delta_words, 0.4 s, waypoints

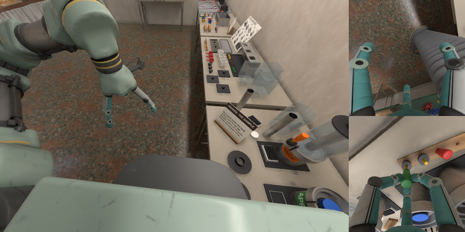R 766 584 -78, -4 100 2, -91 -3 -41, 17, tips 0 -18 145, 14 9 146, -13 8 146. L -152 304 258, 0 100 0, 100 0 -10, 142, tips 0 82 147, 71 -41 147, -71 -41 147. Base. Camera 1526, 0 81 59, 100 0 0

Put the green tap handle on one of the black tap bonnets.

R right 1 down 9 open 22t500535474i458475455m541474454 L right 0 tipaway 0 B500500500
